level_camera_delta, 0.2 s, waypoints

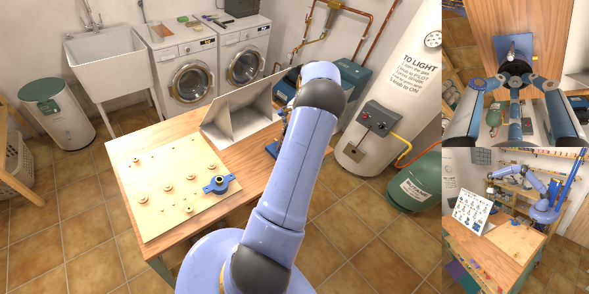R 293 613 641, -1 100 0, 7 0 100, 22, tips 0 -19 148, 14 12 148, -18 9 149. Base. Head -29 49. Camera 755, 0 75 66, 100 0 0

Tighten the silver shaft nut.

R499502500500558501485t500505498i495498498m504495498 B500500500
